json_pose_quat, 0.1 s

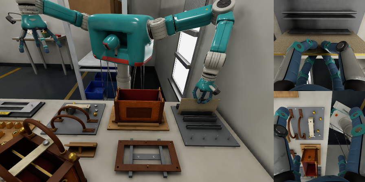R 492 -127 1161, 0 0 -100, -94 35 0, 126, tips 0 -73 123, 72 0 123, 0 72 123, -72 0 123. L 224 585 925, -1 0 -100, 94 -35 -1, 14, tips 0 14 123, 14 0 124, 0 -14 124, -15 0 123. Base. Camera 851 498 1306, -78 -34 -53, -41 91 3
{"right": {"position": [0.492, -0.127, 1.161], "rotation": [0.003, -0.571, 0.821, 0.001], "gripper": 0.126, "thumb": [0.000, -0.073, 0.123], "index": [0.072, 0.000, 0.123], "middle": [0.000, 0.072, 0.123], "ring": [-0.072, 0.000, 0.123]}, "left": {"position": [0.224, 0.585, 0.925], "rotation": [0.003, -0.820, -0.572, 0.001], "gripper": 0.014, "thumb": [0.000, 0.014, 0.123], "index": [0.014, 0.000, 0.124], "middle": [0.000, -0.014, 0.124], "ring": [-0.015, 0.000, 0.123]}, "base": [0.000, 0.000, 0.000]}

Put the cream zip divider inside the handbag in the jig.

{"left": {"gripper": 0.000, "thumb": [0.000, 0.010, 0.123], "index": [0.007, 0.000, 0.123], "middle": [0.000, -0.009, 0.124], "ring": [-0.008, 0.000, 0.123]}}
